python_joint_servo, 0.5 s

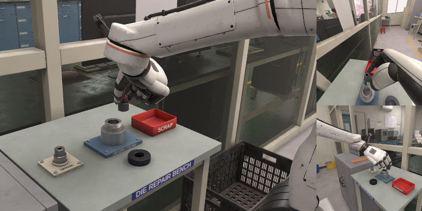R joints -4 -15 124 -75 68 126, 561 -135 134, 62 -11 -77, -17 -99 0, 6, tips 21 47 177, 22 86 178, 9 62 93, -14 58 82, -31 58 74. Torso joints 334. Camera -9 507 453, 54 -76 -37, -80 -59 4
arm.servo_j([-0.074, -0.256, 2.172, -1.309, 1.181, 2.197])
arm.gripper.move(0.006)
arm.move_thumb(0.021, 0.047, 0.177)
arm.move_index(0.022, 0.086, 0.178)
arm.move_middle(0.009, 0.062, 0.093)
arm.move_ring(-0.014, 0.058, 0.082)
arm.move_little(-0.031, 0.058, 0.074)
torso.move(0.334)

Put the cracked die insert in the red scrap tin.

arm.servo_j([0.156, -0.163, 2.116, -1.314, 1.128, 2.235])
arm.gripper.move(0.000)
arm.move_thumb(0.023, 0.065, 0.172)
arm.move_index(0.025, 0.069, 0.172)
arm.move_middle(0.009, 0.063, 0.090)
arm.move_ring(-0.015, 0.061, 0.079)
arm.move_little(-0.030, 0.059, 0.073)
